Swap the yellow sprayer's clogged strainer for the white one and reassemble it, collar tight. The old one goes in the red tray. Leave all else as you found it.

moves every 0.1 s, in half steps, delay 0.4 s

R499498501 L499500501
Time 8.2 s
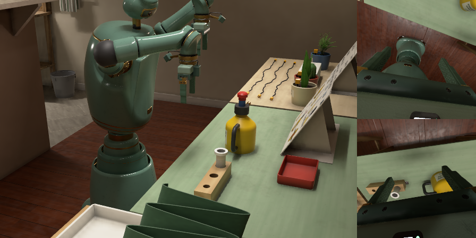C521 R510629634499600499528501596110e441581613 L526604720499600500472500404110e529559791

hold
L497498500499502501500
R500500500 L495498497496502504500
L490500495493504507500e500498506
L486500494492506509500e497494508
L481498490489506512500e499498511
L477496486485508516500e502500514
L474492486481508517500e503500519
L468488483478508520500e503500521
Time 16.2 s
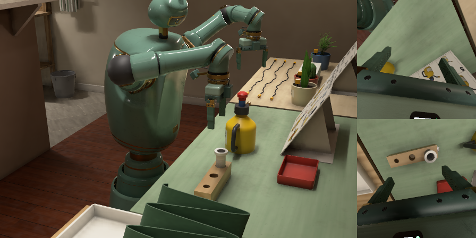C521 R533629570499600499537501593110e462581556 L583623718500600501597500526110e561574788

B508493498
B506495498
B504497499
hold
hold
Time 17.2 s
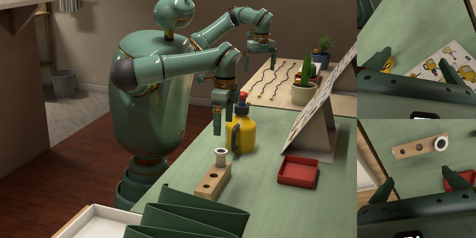C521 R536629561499600499538501592110e465581547 L588622709500600500597500525110e568574777

R529498504494498489500
R540498507492494488500e517488505
R549498509489492485500e523484507
R559496513486490479500e524488506
R569494516487486475500e529488507
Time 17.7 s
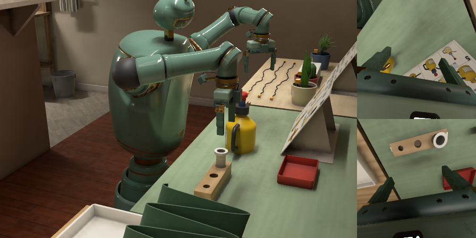C521 R540629562504600496537502593110e467581547 L588622709500600500597500525110e568574777

R579492523486482471500e533488508
R589488532484478467500e539488511
R598482543484472464500e540488512
R603474556484466461500e543488515
R605466568484458456500e542490516
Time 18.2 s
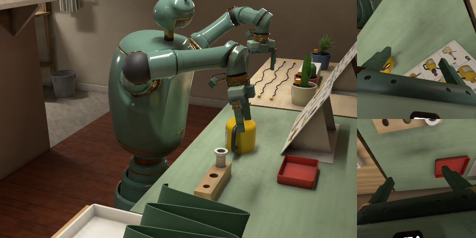C521 R558628566524596486526507596110e476577549 L588622709500600501597500525110e568574777

R606456582482450451500e542494516
R604442597479444449500e542496516
R595432613478438447500e543498518
R579424631477432444500e541500518
R558418647474426442500e538500518
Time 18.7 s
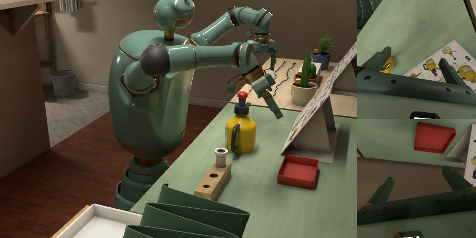C521 R587621583562578488496518598110e488573554 L588623709500600501597500525110e568574777

R536416660471422439500e539502519
R511416667469420439500e539506519
R483420665466418437500e535506518
R458424656461418433500
R433432642457418429500
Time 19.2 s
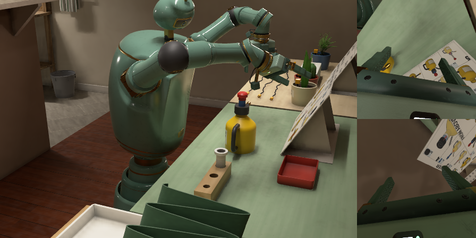C521 R606601620588539527455553572110e501572560 L588622709500600501597500525110e568574777

R414452627455420427500
R402474614455420427500e528512514
R394496596454422429500e528514514
R392520575453424430500e528512517
R395538553451426432500e528510520
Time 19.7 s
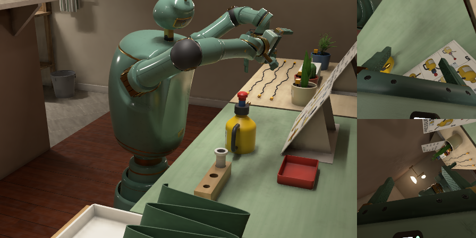C521 R593583661560511579472596508110e509572566 L588623709500600500597500525110e568574777

R404554532452428437500e525506520
R417566511450430442500e525504523
R433570493450434444500e525506523
R449570478452440449500e522506520
R466568466452444454500e519502520
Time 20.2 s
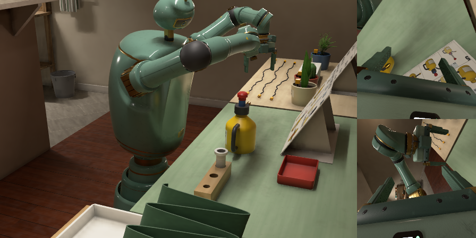C521 R566590679507530595544584470110e516574570 L588622709500600500597500525110e568574777

R479562457451448459500e519504520
R493554451453454463500e521506522
R504544447456460468500e519506520
R509534449458466472500e517502520
R513526450459472477500e514502518
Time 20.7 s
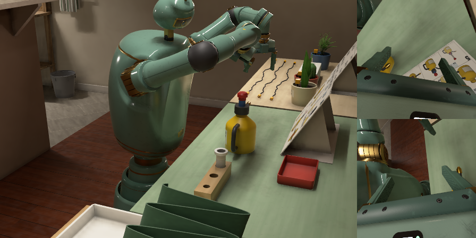C521 R553610671483575564592535483110e521576575 L588623709500600500597500525110e568574777

R518518454464476481500e514502518
R519510458467480483500e515504519
R516504461471484484500e512502516
R515502465474486487500e511502515
R514498470477490490500e509500514
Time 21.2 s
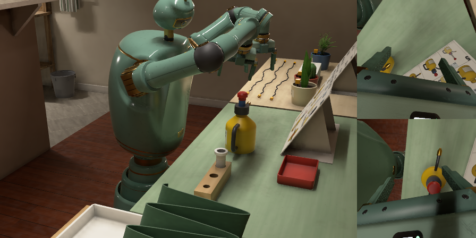C521 R557618657489595529599510503110e525577580 L588622709500600500597500525110e568574777

R512496475480494493500e508500512
R509496481483494492500e506502508
R508496485487496494500e506502508
R507496490490498496500e506502508
R504498493494498497500e504504504
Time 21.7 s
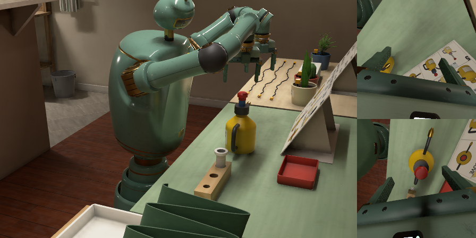C521 R561618650496600509599503511110e528578583 L588622709500600500597500525110e568574777

R501498496496498499500
hold
hold
hold
hold
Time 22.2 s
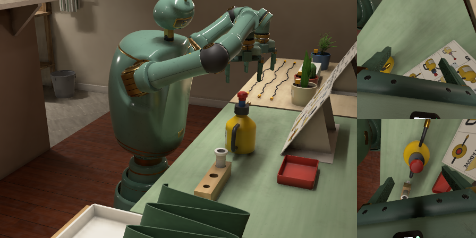C521 R562618647500600500599500514110e529579585 L588623709500600500597500525110e568574777

R499524501500500500467
R499550501500500500460
R499564501500502500460
R499566501500500500477
R499550501
R499530501
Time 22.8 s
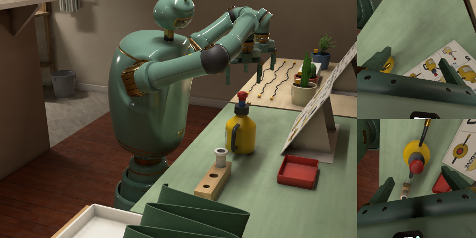C521 R562623647500600500599500514077e530582584 L588623709500600500597500525110e568574777

R499514501
hold
R499498499
R499498499501500499473
hold
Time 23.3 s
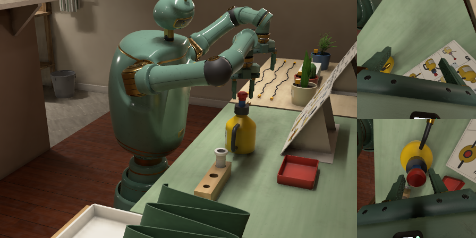C521 R562635648499600500599501514054e532589583 L588623709500600500597500525110e568574777

hold
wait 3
R499472501 L500498500500520500500
R499442501e496468510 L500500500500538500500
R499416501 L497500500500528500500
R497400500
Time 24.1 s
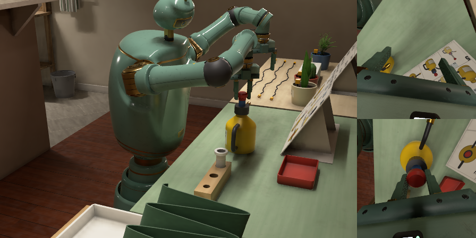C521 R562635647500600500599500514038e531590582 L588623709500600500597500525110e568574777

R496394499
R494400492
R484430464
R471466431
R463498410e452510427
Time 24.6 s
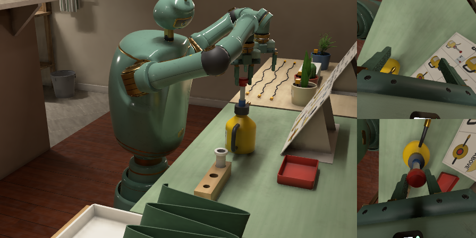C521 R562615647500600500599500514038e528575586 L588623709500600500600500506110e568576777

R463518404
R463526404
R460526404
R460528404
R461528403
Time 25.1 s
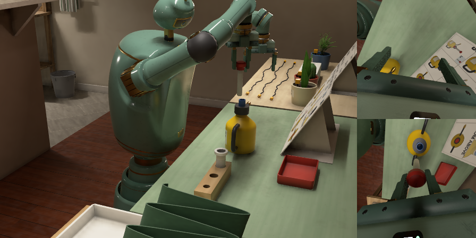C521 R556603631501600501599499514038e515571572 L588623709500600500600500507110e568576777

R463528404
R461528406
R460528404
R461526403
R461526403
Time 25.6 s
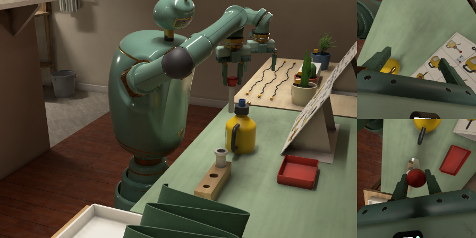C521 R546611605500600501599500514038e494578554 L588623709500600500600500507110e568576777

R463528404
R463528404
R461528403
R463534407
R466544412
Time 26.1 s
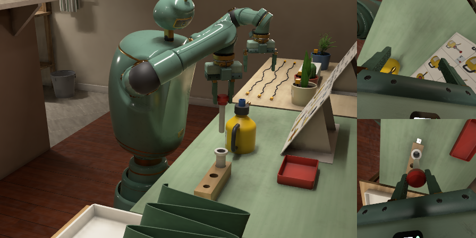C521 R535618579500600501599500514038e472587546 L588623709500600500600500507110e568576777

R475566435
R485586460
R493582481
R498560493499500499500
R499532501
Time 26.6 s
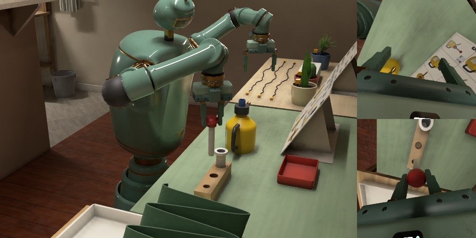C521 R525628554500600501599500514038e456596544 L588623709500600500600500507110e568576777

R499510501
hold
hold
R496510504
R492522509
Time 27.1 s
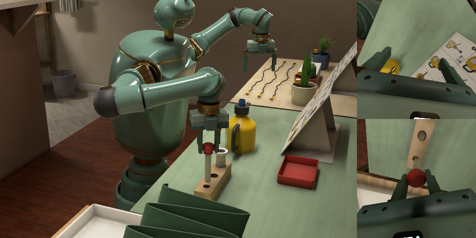C521 R524645550500600500599500514038e452601544 L588623709500600500600500507110e568576777

R495526506
R497528503
R499540501
R500548500
R500540500
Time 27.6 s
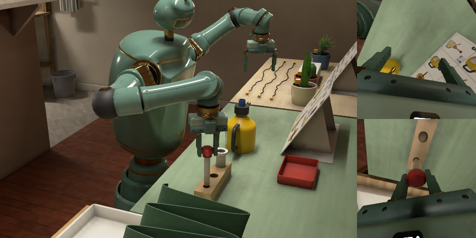C521 R523649551500600500599500514038e451602544 L588623709500600500600500507110e568576777

R499526501
hold
hold
R499500499500502500500
hold
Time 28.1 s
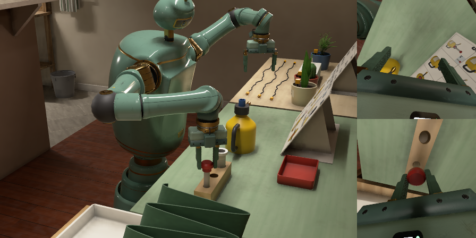C521 R523659551500600500599500514038e451605544 L588623709500600500600500507110e568576777

hold
R499498501500500500520
hold
hold
R500500500
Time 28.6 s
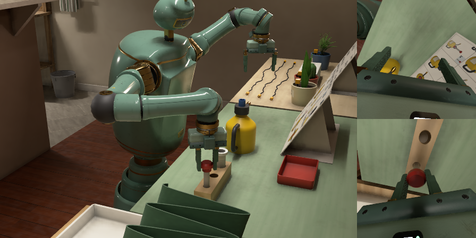C521 R523660551500600500599500513038e451605544 L588623709500600500600500507110e568576777

R500496500
R500474500
R500452503 L497500497500502500497
R502442513504502498500 L489502476500512500500
R508442526510504498500 L479504451500524500495
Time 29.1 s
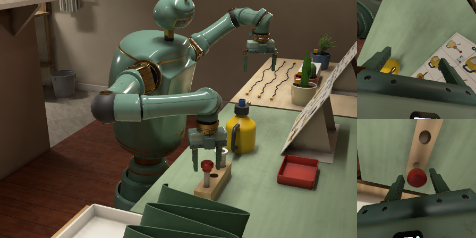C521 R523659551500600500599500513058e451605544 L588623709500600500600500507110e568576777

R518460546518508498500 L473506435500530500500
R526482567527512497497 L470508429499534501496e525482442
R529494578532516497500 L468510428499536501500
R530494581534516495497 L468508428499536501496
R531494579534516495500 L468508428499536501500e533512433
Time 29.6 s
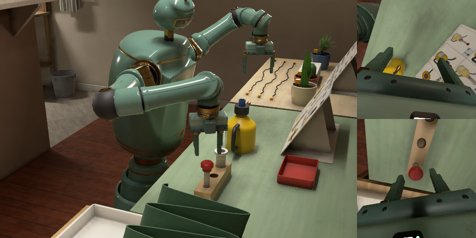C521 R525646557502600507600498509058e453602544 L584623700501600501600499491102e572574770

R531494579534516495500 L469508426497536500496e535522426
R531494579534516495500 L469508426497534500500e535532426
R531494579534516495500e514500499 L467508427499534501496e531538421
R531492579532516494500 L468508428499536501500e524534419
R531492579534516493496e507502498 L468508428497536500495e519538417
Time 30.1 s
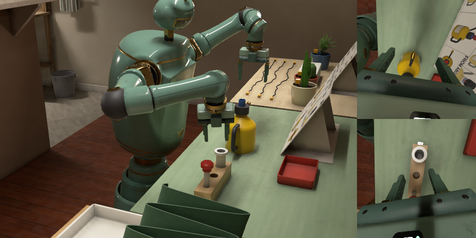C521 R535644581508592538599494491054e459602543 L575626678500600501589500455090e581574751

R531500576535516494500e513514498 L468510428499536499500e514548413
R530506571534516495500 L468510428500534500497e508550410
R530520568534518495500 L471508433499532501500e502546421
R529530569532518494500 L475506445497528500500e498542436
R524534560528514496500 L486504468499516499500e497526459
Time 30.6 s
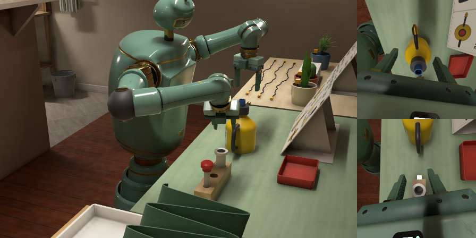C521 R542643600518578560597495477050e464603543 L567628660500600501572500430081e587584727

R519532544522512496500 L495500490
R511520524
R502508507504502498500
R499502501
hold
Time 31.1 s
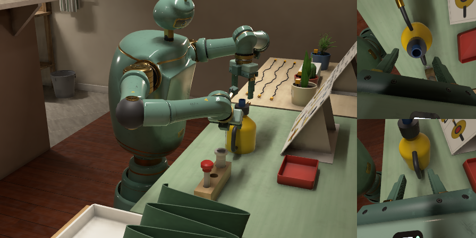C521 R550651616530559575593500463050e469609543 L562630648500600501557500418078e586592713

R500502503 L500504500
R502514513500498500500 L499522499
R507528522 L499542499
R512534532500498500500 L500556500
R512534535500498500480 L500560500499500501492
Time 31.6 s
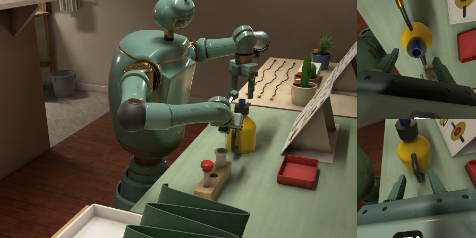C521 R550652618531558576593500462050e469610543 L562631648500600500557500418078e587593713

R508526526 L499546501
R505514515 L499526501
R502506507 L497510500
hold
hold
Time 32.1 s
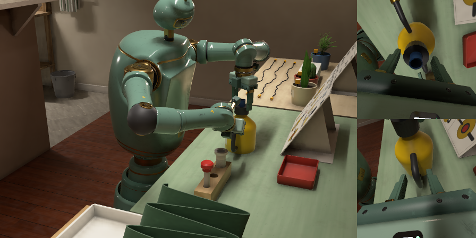C521 R553660625529557577593500464030e477614544 L563644648500600500557500418070e588604713

R499498501500500500470 L500498500500500500473
hold
hold
hold
hold
hold
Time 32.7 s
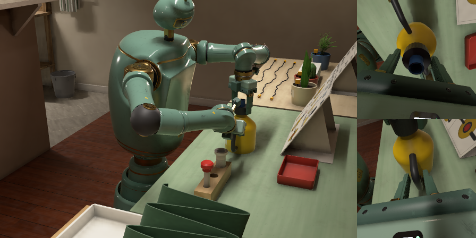C521 R553661626529557576593501464016e478614544 L562645647500600500557500418054e588605713

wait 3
R497498500
hold
hold
L500500503501454499500
L500500503501410499500
R499498501 L501500501501394499500
L501500501501392499500
L500500503500394497500
L500500503500394497500
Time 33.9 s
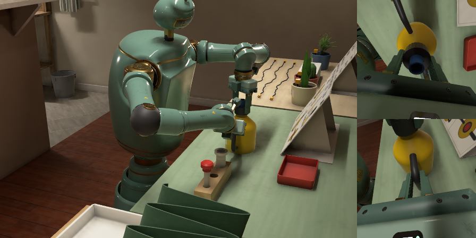C521 R553661626529558576593500464017e478614544 L562645647500600500574500432054e588601714

L500500503501396499500
L500500503501396499500
L497500503501396499500
L497500503501396499500
L499500501501394499500
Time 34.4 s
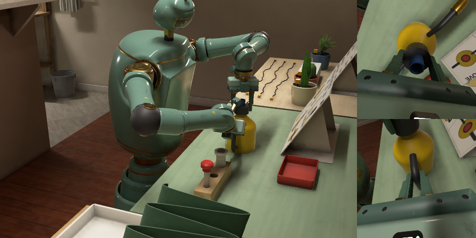C521 R553661626529558576593500464017e478614544 L563645647499600500593501537054e586588715

L499500501501394499500
L499500501501396499500e474448493
L499500501501396499500
L497500500503396497500
L499500501503396497500
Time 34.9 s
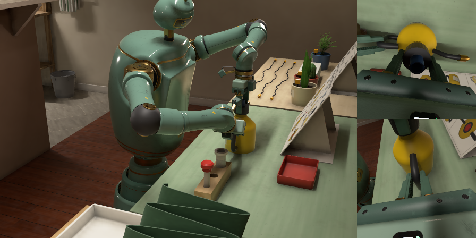C521 R553661626529558577593500464017e478614544 L563645647499600499528501596054e582576716

L499502501501396499500e464452486
L499502501501396499500
L500500500503396497500e478476488
L499500499503394497500e492494490
L500500500501394499500e497498494
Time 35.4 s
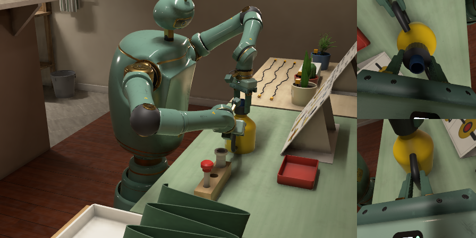C521 R553661626529557576593501464017e478614544 L563645648499600499434500575054e574563714

L500502500501396499500e498500496
L500500500501396499500e500502497
L500500500501396499500e500500497
L500500500500396497500e500500497
L500502500501396496500e500500497
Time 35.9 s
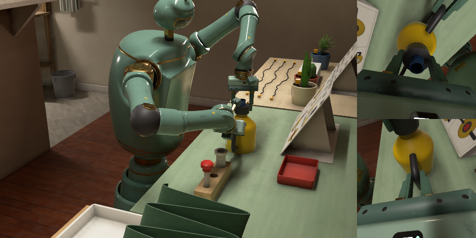C521 R553661626530558576593501463017e478614544 L562645648499600499403499474054e571559712

L501500501501396499500e498500496
L501500501501396499500e498500496
L500500503503394497500e494496495
L500500503503394497500e493494493
L500500503503396497500
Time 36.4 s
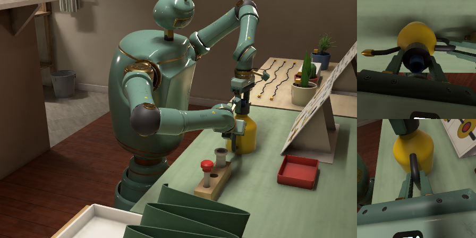C521 R553661626530558576593500463017e478614544 L562645647499600499461499408054e571559712

L502500504503404497500
L502500504503440497500
L502502504503480497512
hold
hold
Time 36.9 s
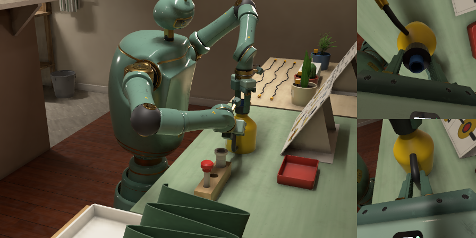C521 R553661626530557576593500464017e478614544 L562644647499600499557499418054e566555711

hold
hold
hold
hold
L497498500501544501500
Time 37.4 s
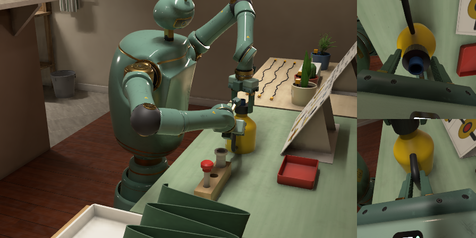C521 R553661626529557576593500464017e478614544 L563645647500600500570500429066e565554710

L497498500501590501500
L500500500499604501500
L500500500500604503500
L499498501501604501500
L497498500500604500500
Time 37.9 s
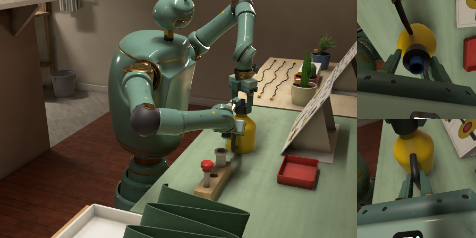C521 R553661626529557576593500464017e478614544 L562645647500600500543500410066e569558711

L499500499500604500500
L500500500501606501500
L499500501501604501500
L499500501500604500500
L497500500500604500500
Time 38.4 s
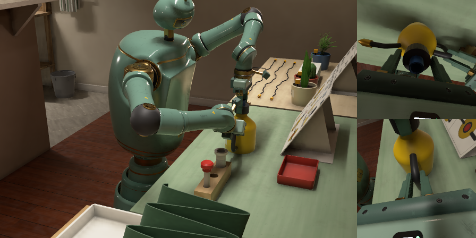C521 R553661626529557576593500464017e478614544 L562644647500600500446500416066e579570715

L499500499501604501500
L499500499501604501500
L499500501500604500500
L499500501500604500500e513552498
L497498500500604500500
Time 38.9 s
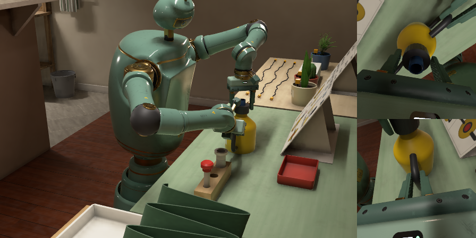C521 R553661626529558576593500464017e478614544 L562645647500600500400500501066e585583715

L499500499501604501500
L499500499500604500500
L497498500500604500500e502548491
L499498501500604500500
L500500500500604500500
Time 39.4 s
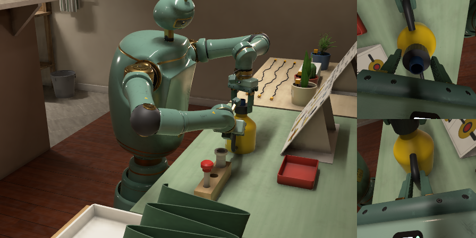C521 R553661626529557577593501464017e478614544 L563645647500600500447500585066e588596714

L500500500500606500500
L499500501500606500500
L497500500500604500500e498518493
L499500499501604499500e500502497
L500498500501604499500e500496500
